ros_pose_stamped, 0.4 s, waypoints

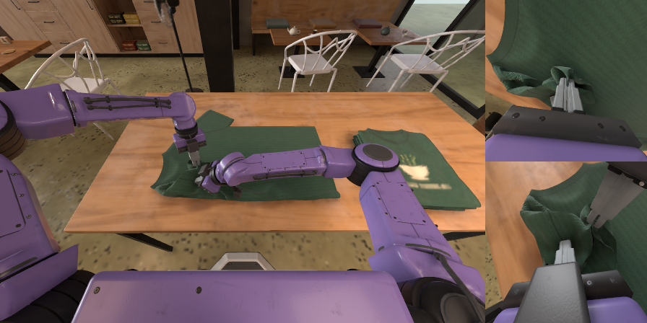R 406 154 24, 22 65 -73, 95 -31 1, 0. L 477 175 51, -20 0 -98, 46 -88 -9, 3. Base. Head 0 54. Camera 122 0 543, 58 0 -81, 0 -100 0
right_pose: {position: {x: 0.4061, y: 0.1540, z: 0.0235}, orientation: {x: -0.751, y: -0.547, z: -0.300, w: 0.215}}
right_gripper: {position: 0.0000}
left_pose: {position: {x: 0.4769, y: 0.1751, z: 0.0514}, orientation: {x: -0.965, y: -0.241, z: 0.097, w: 0.023}}
left_gripper: {position: 0.0025}
base: {forward: 0.0000, left: 0.0000, turn_left: 0.000}
head: {pan: -0.001, tilt: 0.949}

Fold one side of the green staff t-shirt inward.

right_pose: {position: {x: 0.4057, y: 0.1544, z: 0.0202}, orientation: {x: -0.752, y: -0.548, z: -0.297, w: 0.214}}
right_gripper: {position: 0.0001}
left_pose: {position: {x: 0.4882, y: 0.1762, z: 0.0553}, orientation: {x: -0.965, y: -0.241, z: 0.097, w: 0.023}}
left_gripper: {position: 0.0013}
base: {forward: 0.0001, left: 0.0000, turn_left: 0.000}
